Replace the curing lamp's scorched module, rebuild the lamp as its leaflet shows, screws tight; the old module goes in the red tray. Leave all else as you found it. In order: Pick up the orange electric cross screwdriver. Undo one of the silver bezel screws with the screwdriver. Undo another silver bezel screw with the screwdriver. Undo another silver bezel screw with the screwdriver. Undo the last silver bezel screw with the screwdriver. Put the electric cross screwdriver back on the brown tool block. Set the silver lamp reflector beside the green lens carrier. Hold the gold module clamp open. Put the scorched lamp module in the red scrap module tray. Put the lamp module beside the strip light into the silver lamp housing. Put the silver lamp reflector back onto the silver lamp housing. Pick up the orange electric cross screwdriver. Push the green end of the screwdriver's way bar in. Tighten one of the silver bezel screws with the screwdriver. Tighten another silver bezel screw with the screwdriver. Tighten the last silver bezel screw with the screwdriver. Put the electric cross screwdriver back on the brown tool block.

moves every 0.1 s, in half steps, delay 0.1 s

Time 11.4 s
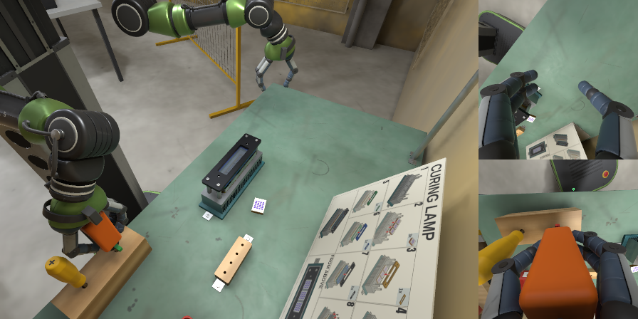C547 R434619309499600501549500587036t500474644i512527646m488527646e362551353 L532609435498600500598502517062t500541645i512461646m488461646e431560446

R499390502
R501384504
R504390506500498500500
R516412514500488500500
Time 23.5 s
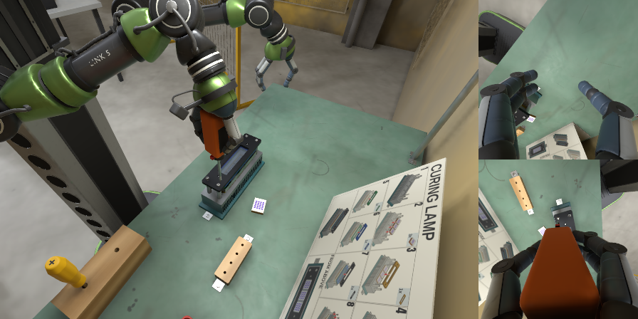C547 R491591347499600501428499569036t500474644i512527646m488527646e399560339 L532609435498600500598502517062t500541645i512461646m488461646e431560446

hold
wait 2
R499506502
R499514504
R499518504
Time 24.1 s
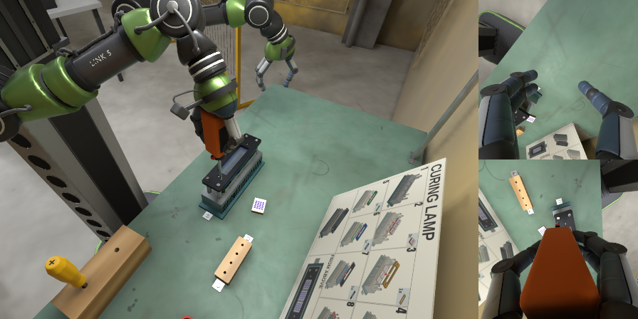C547 R492591348499600501428499569036t500474644i512527646m488527646e399560339 L532609435498600500598502517062t500541645i512461646m488461646e431560446

R497518503
R497520501
R497520501
R498518499
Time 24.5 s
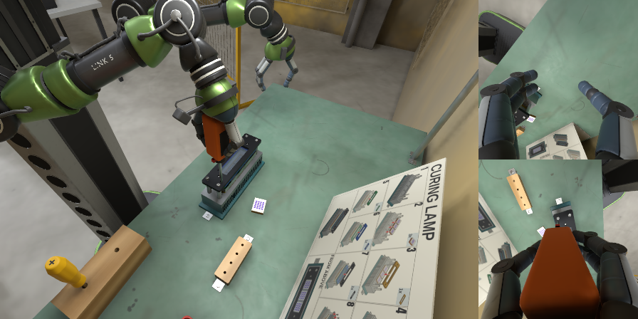C547 R492594348499600501428499569036t500474644i512527646m488527646e399560338 L532609435498600500598502517062t500541645i512461646m488461646e431560446

hold
hold
hold
R494516498
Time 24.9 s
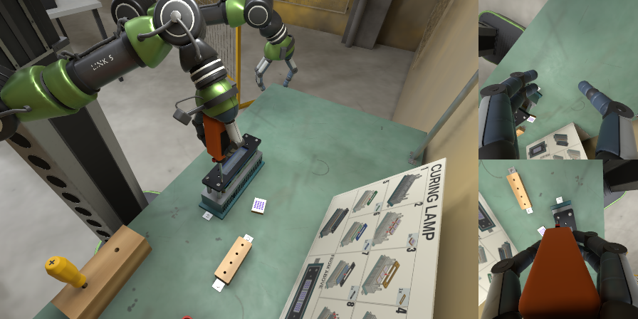C547 R492594348500600501428499569036t500474644i512527646m488527646e399560339 L532609435498600500598502517062t500540645i512461646m488461646e431560446

hold
hold
hold
R494514498
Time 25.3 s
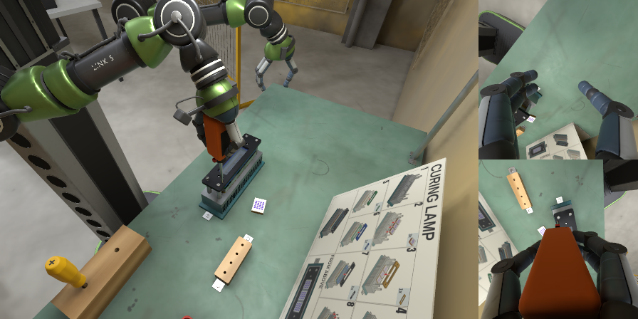C547 R492594348500600501428499569036t500474644i512527646m488527646e399560338 L532609435498600500598502517062t500541645i512461646m488461646e431560446

hold
hold
hold
hold
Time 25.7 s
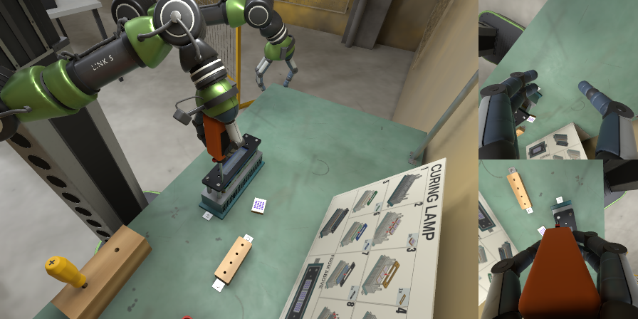C547 R492594348500600501428499569036t500474644i512527646m488527646e399560338 L532609435498600500598502517062t500541645i512461646m488461646e431560446

R494512498
hold
hold
hold
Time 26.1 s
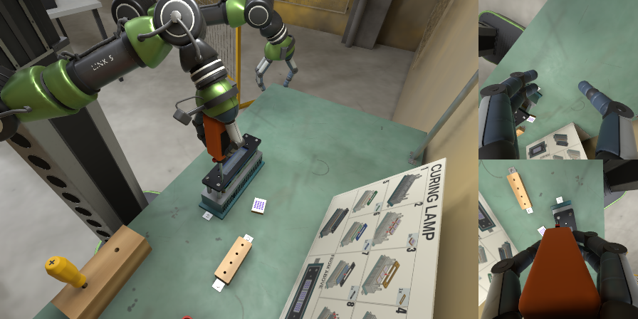C547 R492594348500600501428499569036t500474644i512527646m488527646e399560338 L532609435498600500598502517062t500540645i512461646m488461646e431560446

hold
R494514500
hold
hold
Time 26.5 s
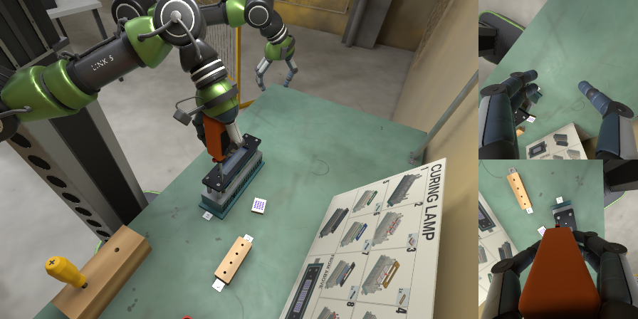C547 R492594348500600501428499569036t500474644i512527646m488527646e399560338 L532609435498600500598502517062t500540645i512461646m488461646e431560446

hold
hold
hold
hold
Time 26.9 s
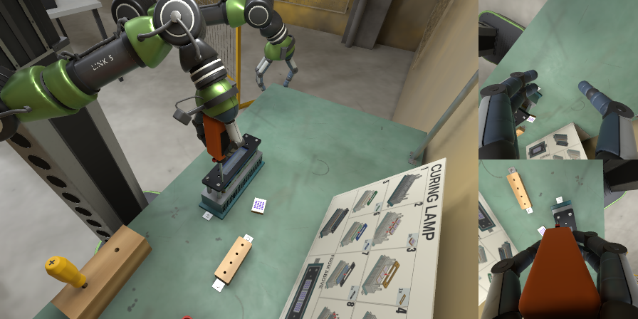C547 R492594348500600501428499569036t500474644i512527646m488527646e399560338 L532609435498600500598502517062t500541645i512461646m488461646e431560446

hold
hold
hold
hold
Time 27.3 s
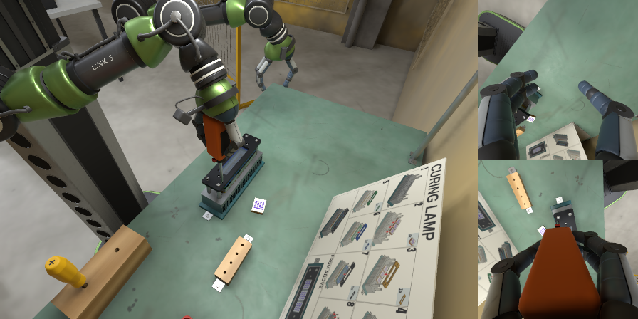C547 R492594348500600501428499569036t500474644i512527646m488527646e399560338 L532609435498600500598502517062t500540645i512461646m488461646e431560446

hold
hold
hold
hold
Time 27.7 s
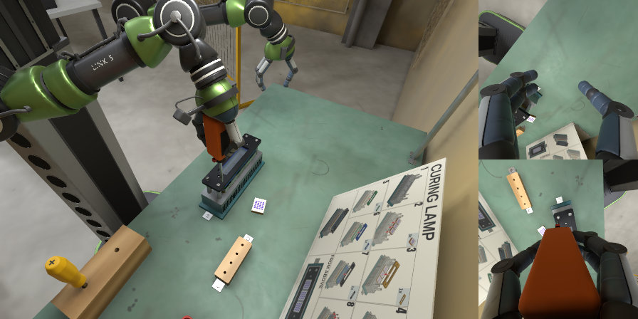C547 R492594348500600501428499569036t500474644i512527646m488527646e399560338 L532609435498600500598502517062t500540645i512461646m488461646e431560446

hold
hold
hold
hold
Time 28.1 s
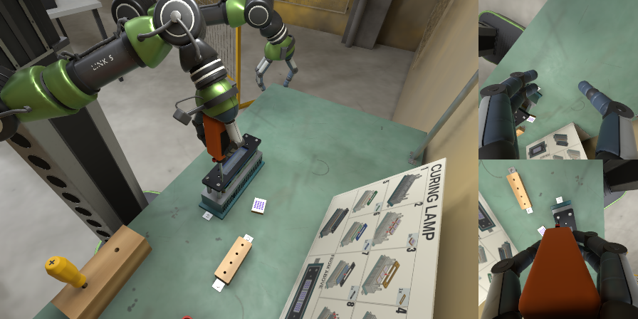C547 R492594348500600501428499569036t500474644i512527646m488527646e399560338 L532609435498600500598502517062t500541645i512461646m488461646e431560446

hold
hold
hold
R494506498
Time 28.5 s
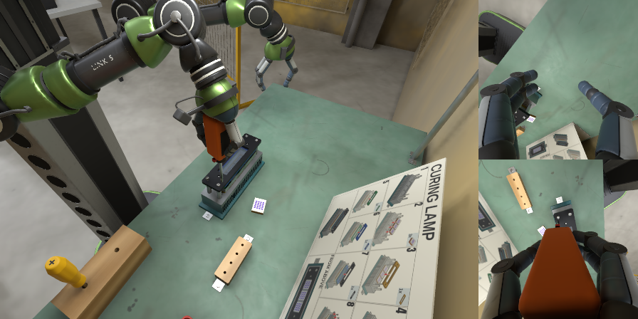C547 R492594348500600501428499569036t500474644i512527646m488527646e399560338 L532609435498600500598502517062t500541645i512461646m488461646e431560446

R494498498
R496486499
R496476499
R495476496503500499500
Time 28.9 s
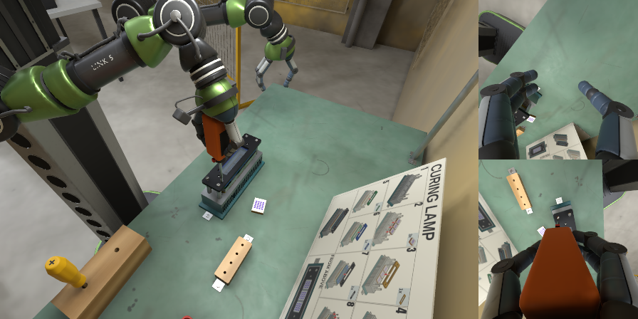C547 R492593348499600501428499569036t500474644i512527646m488527646e399561339 L532609435498600500598502517062t500541645i512461646m488461646e431560446

R491482495504500495500
R489496494
R491502495502500494500
R494504498
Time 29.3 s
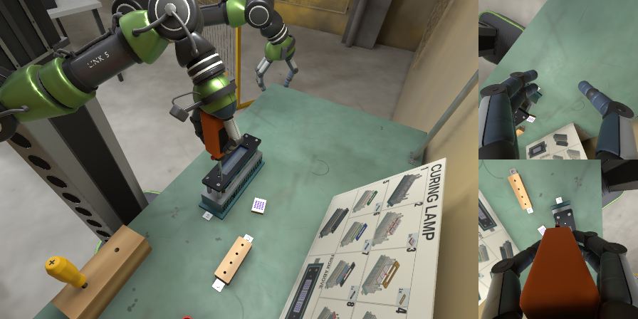C547 R491591347501600502427499569036t500474644i512527646m488527646e397560338 L532609435498600500598502517062t500541645i512461646m488461646e431560446

R496502499501500498500
R498500499
hold
hold
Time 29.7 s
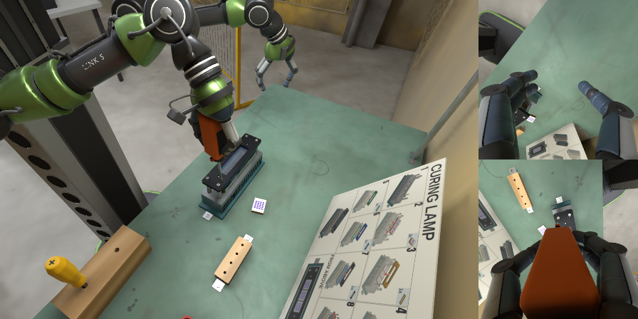C547 R491592347502600503427499569036t500474644i512527646m488527646e396560338 L532609435498600500598502517062t500541645i512461646m488461646e431560446

hold
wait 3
R497500501
hold
hold
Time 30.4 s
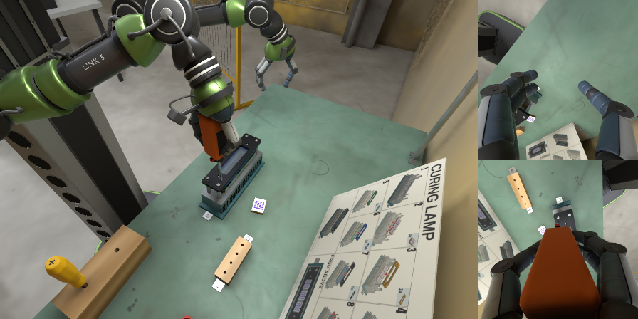C547 R491592347502600503427499569036t500474644i512527646m488527646e396560338 L532609435498600500598502517062t500541645i512461646m488461646e431560446

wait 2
R496500499
R498502499
R497506501
R497510501
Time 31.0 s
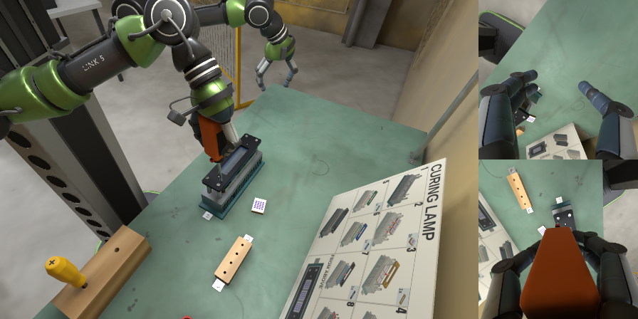C547 R491593347502600503427499569036t500474644i512527646m488527646e396560338 L532609435498600500598502517062t500541645i512461646m488461646e431560446

R497514501
R498518499
R496518499
hold
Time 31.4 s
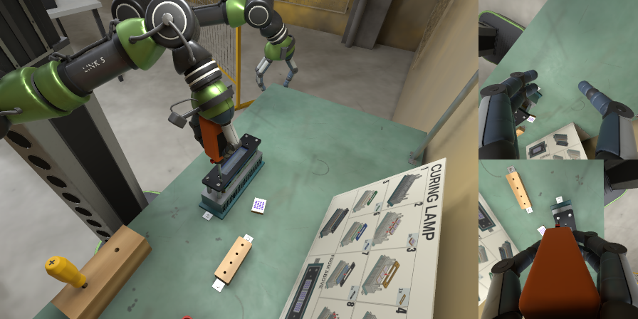C547 R491594347502600503427500569036t500474644i512527646m488527646e396560338 L532609435498600500598502517062t500540645i512461646m488461646e431560446

hold
hold
hold
hold
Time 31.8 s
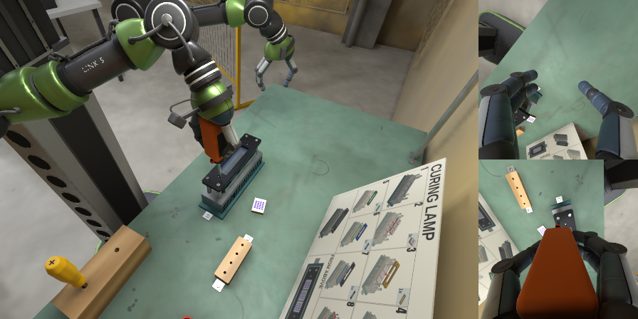C547 R491594347502600503427500569036t500474644i512527646m488527646e396560338 L532609435498600500598502517062t500540645i512461646m488461646e431560446

R496514499
R496512499
hold
hold
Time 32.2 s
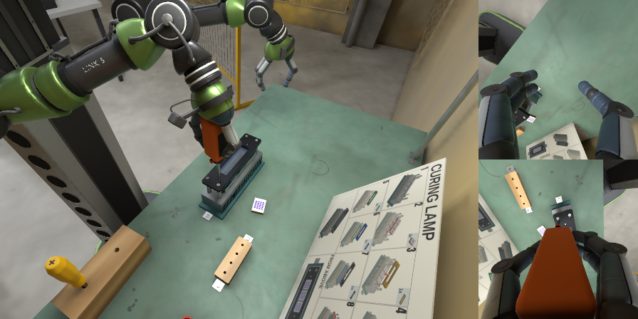C547 R491594347502600503427499569036t500474644i512527645m488527646e396560338 L532609435498600500598502517062t500541645i512461646m488461646e431560446

hold
hold
hold
hold
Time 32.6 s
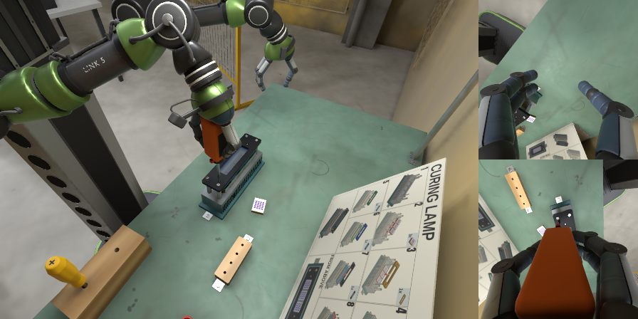C547 R491594347502600503427499569036t500474644i512527645m488527646e396560338 L532609435498600500598502517062t500541645i512461646m488461646e431560446

hold
hold
hold
hold
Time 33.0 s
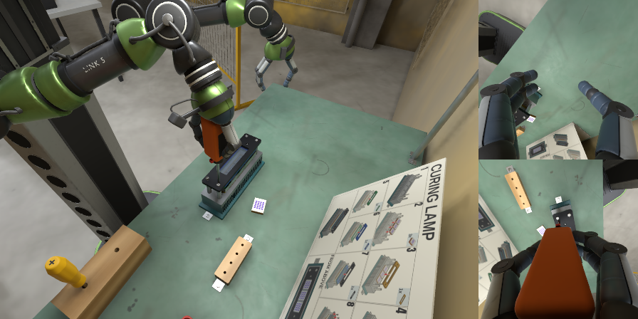C547 R491594348501600503427499569036t500474644i512527645m488527646e396560338 L532609435498600500598502517062t500541645i512461646m488461646e431560446

hold
hold
hold
hold
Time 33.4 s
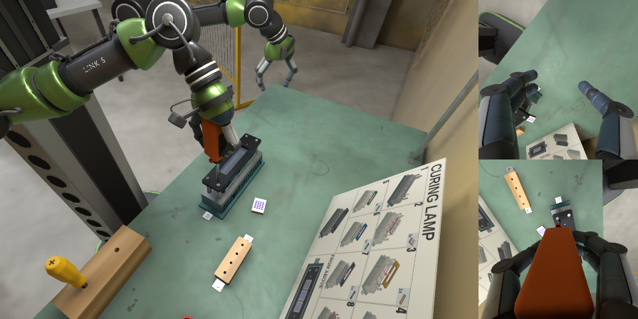C547 R491594348501600503427499569036t500474644i512527645m488527646e396560338 L532609435498600500598502517062t500540645i512461646m488461646e431560446

hold
R499514497
hold
hold
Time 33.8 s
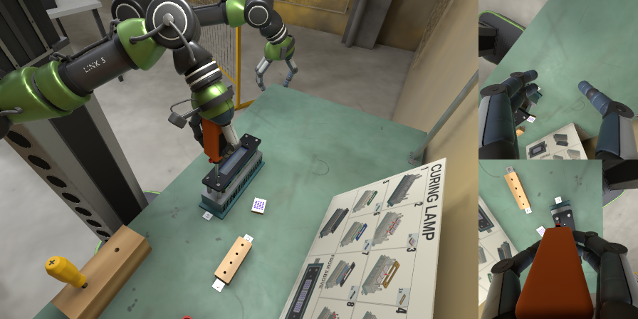C547 R491594348501600503427498569036t500474644i512527645m488527646e396560338 L532609435498600500598502517062t500541645i512461646m488461646e431560446

R496512499
hold
hold
R496512499
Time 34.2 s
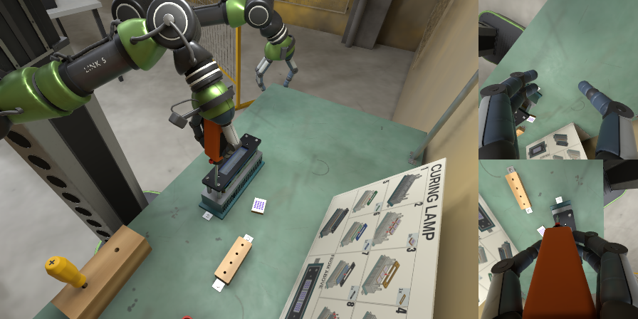C547 R491594347502600502427499569036t500474644i512527645m488527646e396560338 L532609435498600500598502517062t500541645i512461646m488461646e431560446

hold
hold
hold
hold
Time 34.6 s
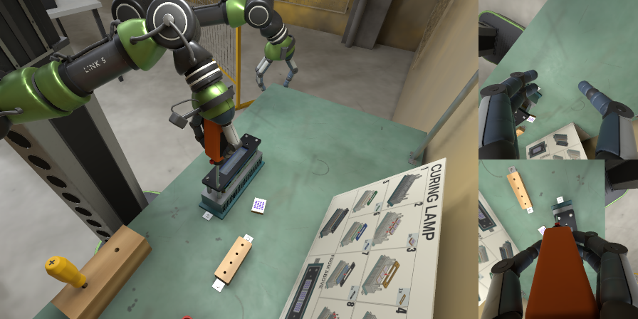C547 R491594347502600502427500569036t500474644i512527645m488527646e396560338 L532609435498600500598502517062t500540645i512461646m488461646e431560446

hold
hold
hold
hold
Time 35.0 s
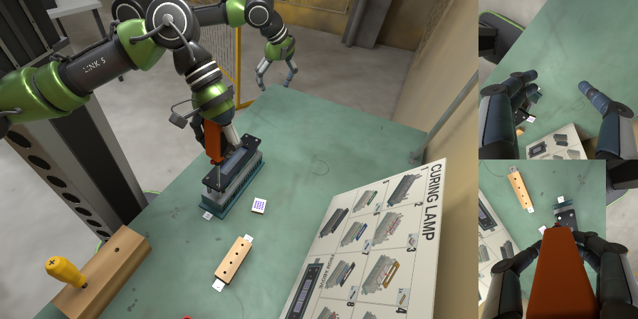C547 R491594347503600501427501569036t500474644i512527645m488527646e396560338 L532609435498600500598502517062t500541645i512461646m488461646e431560446

R491514501
hold
hold
hold
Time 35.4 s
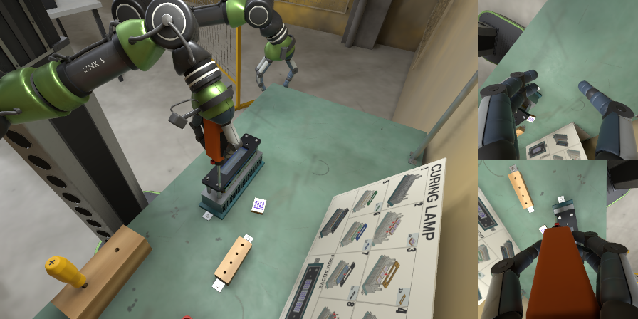C547 R491594347504600501427502569036t500474644i512527645m488526646e395560338 L532609435498600500598502517062t500541645i512461646m488461646e431560446

R494508500
R494500500502498505500
R494490500i500483496
R494480500
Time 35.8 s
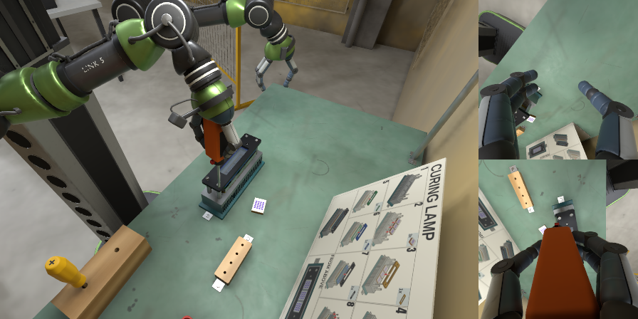C547 R491594347503600501427501568036t500474644i512527645m488527646e396560338 L532609435498600500598502517062t500541645i512461646m488461646e431560446

R496478501
R497482501502502501500
R497494501
R498502499
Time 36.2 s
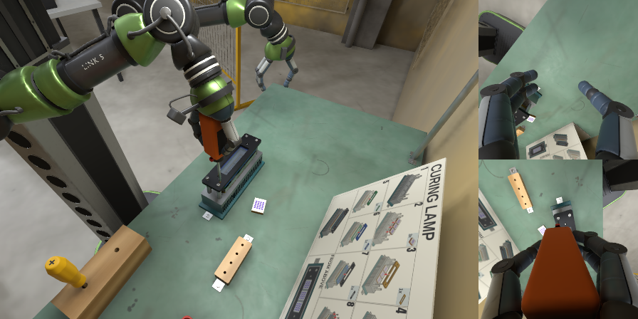C547 R491592347501600502427499569036t500474644i512527646m488527646e396560338 L532609435498600500598502517062t500541645i512461646m488461646e431560446

R498504499
hold
hold
hold
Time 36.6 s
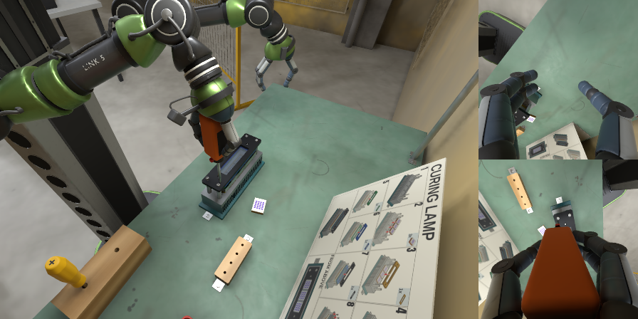C547 R491593347501600503427499569036t500474644i512527646m488527646e396560338 L532609435498600500598502517062t500541645i512461646m488461646e431560446

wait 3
R494492498
R492490497
R492494497
R494502500
R496512501
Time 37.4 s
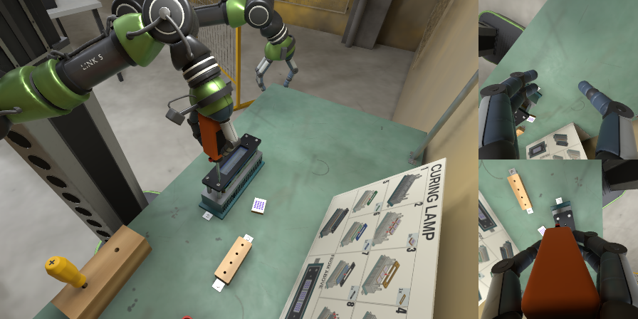C547 R490592347501600503427499569036t500474644i512527646m488527646e396560338 L532609435498600500598502517062t500541645i512461646m488461646e431560446

R496518501
hold
hold
R498508499
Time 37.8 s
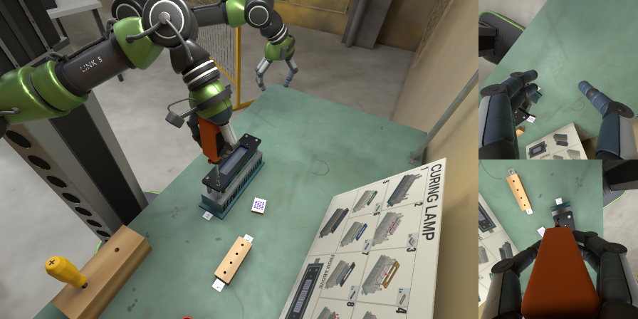C547 R490593347502600502427500569036t500474644i512527646m488527646e395560338 L532609435498600500598502517062t500540645i512461646m488461646e431560446

hold
hold
hold
hold
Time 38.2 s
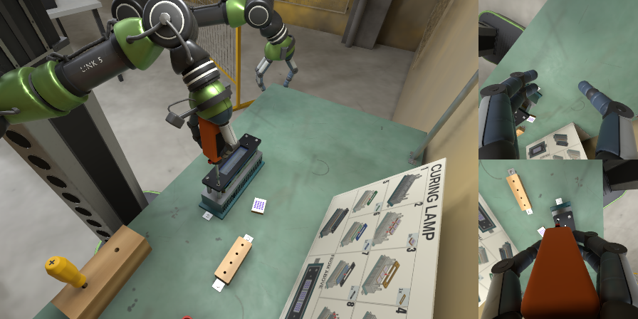C547 R490594347502600502428499569036t500474644i512527646m488527646e395560338 L532609435498600500598502517062t500540645i512461646m488461646e431560446

R496508501
R496510501
hold
R498512499
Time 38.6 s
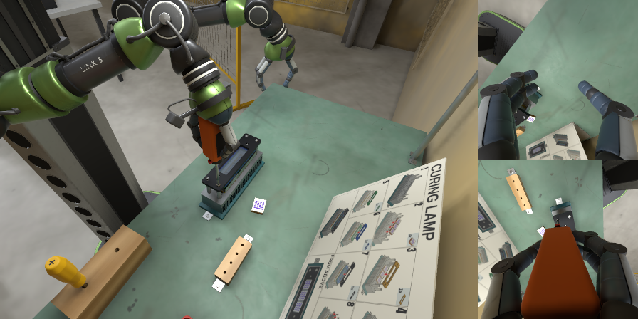C547 R490594347502600502428500569036t500474644i512527646m488527646e395560338 L532609435498600500598502517062t500540645i512461646m488461646e431560446

hold
hold
hold
hold
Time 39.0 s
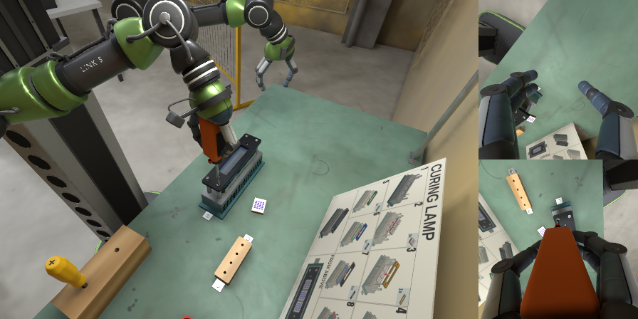C547 R490593347502600502428500569036t500474644i512527646m488527646e396560338 L532609435498600500598502517062t500540645i512461646m488461646e431560446

hold
hold
hold
hold
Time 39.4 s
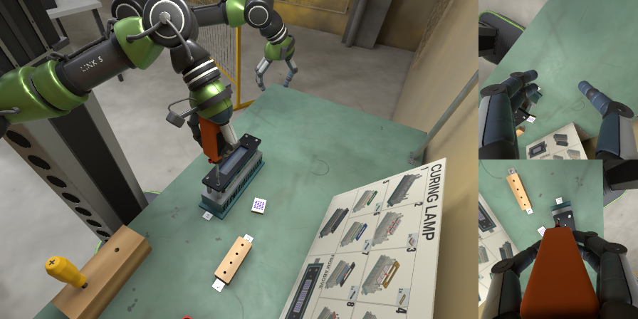C547 R490593347502600502428500569036t500474644i512527646m488527646e396560338 L532609435498600500598502517062t500541645i512461646m488461646e431560446

hold
R496512499
hold
hold
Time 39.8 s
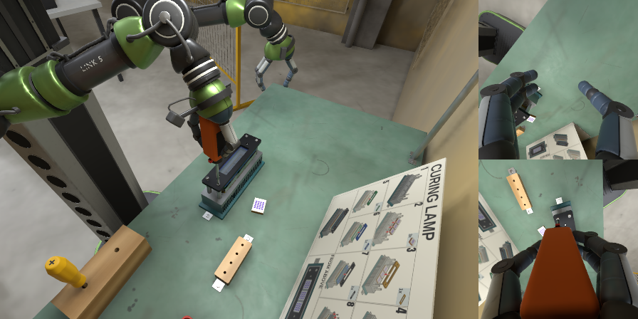C547 R490593347502600502428500569036t500474644i512527646m488527646e396560338 L532609435498600500598502517062t500541645i512461646m488461646e431560446

hold
hold
hold
hold
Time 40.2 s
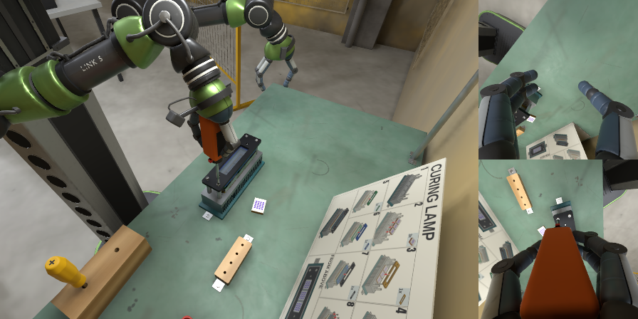C547 R490593347502600502428500569036t500474644i512527646m488527646e396560338 L532609435498600500598502517062t500541645i512461646m488461646e431560446

R494514498
hold
R494512498
hold
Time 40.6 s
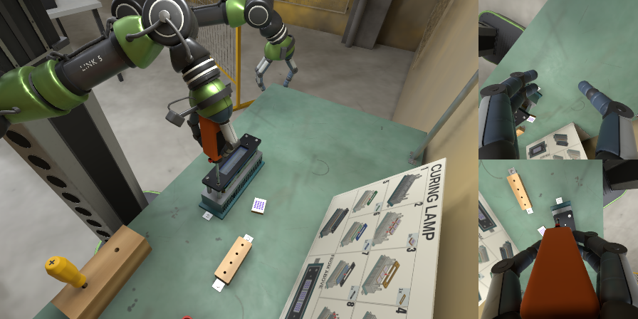C547 R490593347502600502428500569036t500474644i512527646m488527646e396560338 L532609435498600500598502517062t500540645i512461646m488461646e431560446

R496514501
hold
hold
hold
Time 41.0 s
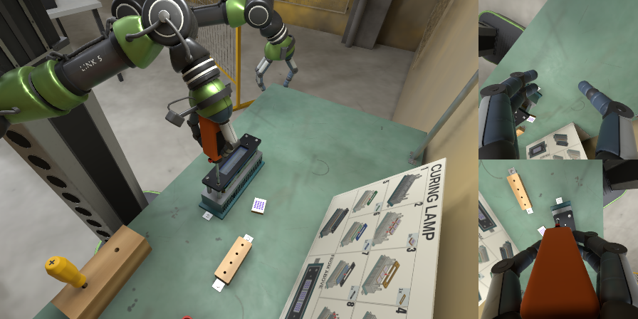C547 R490593347502600502428500569036t500474644i512527646m488527646e396560338 L532609435498600500598502517062t500541645i512461646m488461646e431560446

hold
hold
hold
hold
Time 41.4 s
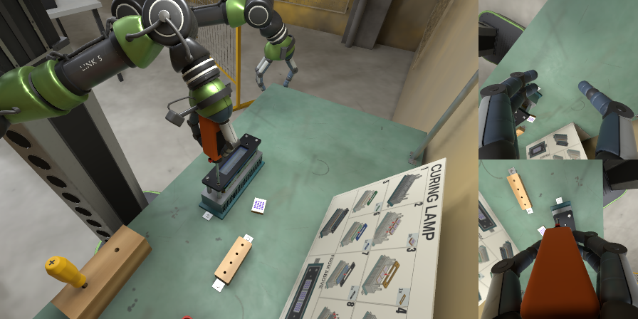C547 R490593347502600502428500569036t500474644i512527646m488527646e396560338 L532609435498600500598502517062t500541645i512461646m488461646e431560446

hold
hold
hold
R496504499
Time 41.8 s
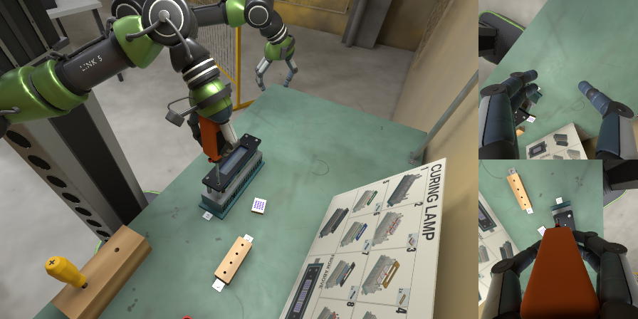C547 R490593347502600502428500569036t500474644i512527646m488527646e396560338 L532609435498600500598502517062t500540645i512461646m488461646e431560446

R496492499
R496484499
R497476501
R509476518
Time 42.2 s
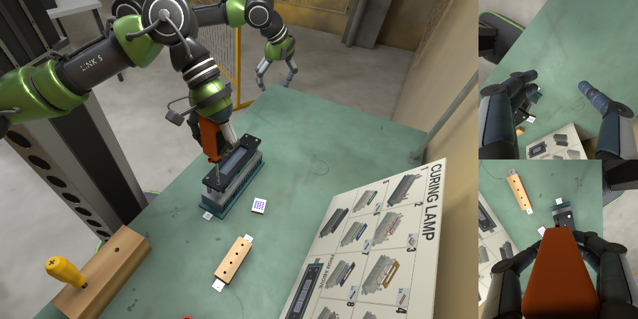C547 R490592347501600502427499569036t500474644i512527646m488527646e396560338 L532609435498600500598502517062t500540645i512461646m488461646e431560446

R520482539
R538488566
R554492587
R566494603
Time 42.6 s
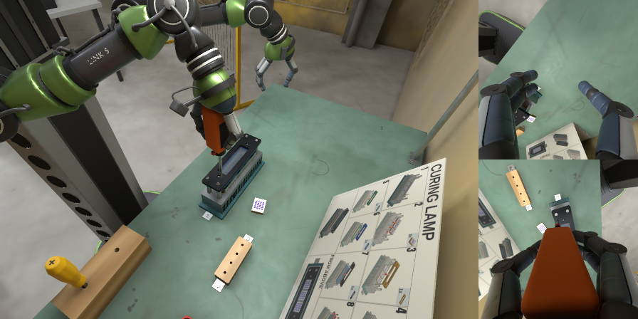C547 R493590353501600502427499569036t500474644i512527646m488527646e403560340 L532609435498600500598502517062t500541645i512461646m488461646e431560446

R572494610502500501500
R572494614
R571494614i500481495
R564494607
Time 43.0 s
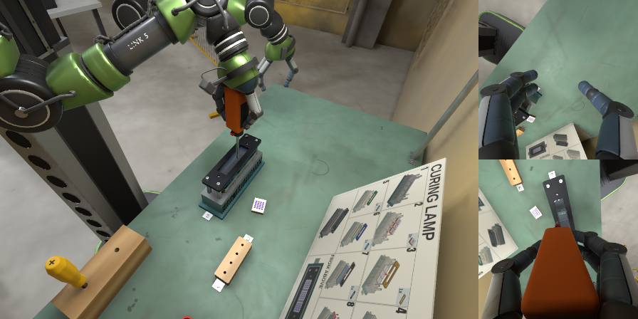C547 R505589370501600503428499569036t500474644i512527646m488527646e418559347 L532609435498600500598502517062t500540645i512461646m488461646e431560446

R558494596
R545496573
R533498552
R519504530
